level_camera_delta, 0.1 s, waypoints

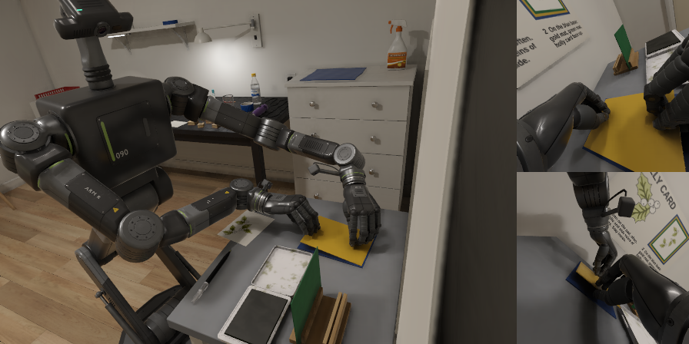R 84 535 694, 57 73 -39, 68 -68 -28, 6, tips 16 33 126, 21 54 127, 4 53 125, -12 48 122, -27 48 109. L 176 539 634, -10 93 -35, -6 34 94, 0, tips 15 -46 124, 22 -53 126, 4 -52 125, -13 -51 122, -28 -53 109. Base. Camera 562, -5 45 89, 99 12 0

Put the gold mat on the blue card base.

R496500505504499507498t500500500i500500500m500500500r500501500l500500501 L500505500501500500500t502491496i499510496m500502499l500499500 B500500500
